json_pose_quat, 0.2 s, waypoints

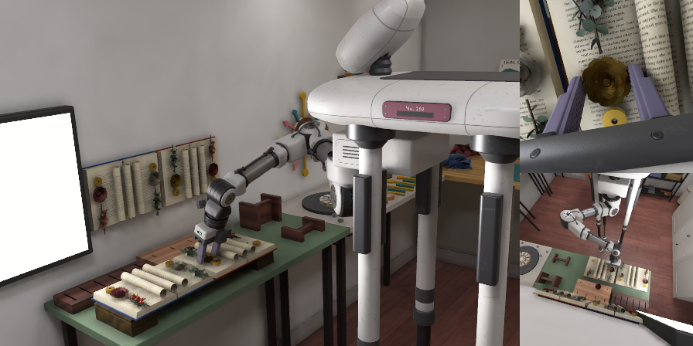R 671 118 87, 35 0 -94, -1 -100 0, 46. Base. Camera -456 1153 723, 64 -73 -25, -76 -65 -5
{"arm": {"position": [0.671, 0.118, 0.087], "rotation": [0.001, 0.984, -0.003, 0.179], "gripper": 0.046}, "base": [0.000, 0.000, 0.000]}

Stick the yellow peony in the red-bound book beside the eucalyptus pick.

{"arm": {"position": [0.671, 0.118, 0.081], "rotation": [-0.001, 0.985, 0.000, 0.175], "gripper": 0.043}, "base": [-0.001, 0.000, 0.000]}
